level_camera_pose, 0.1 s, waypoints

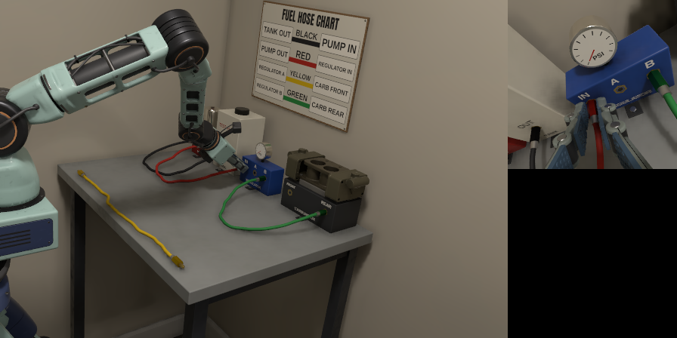R 21 514 1440, 50 57 66, 60 32 -73, 15. Base. Camera 580, 4 34 94, 99 -12 0
R505629610550557566560532427015 B500500500

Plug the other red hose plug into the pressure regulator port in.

R505628610551557565560530426032
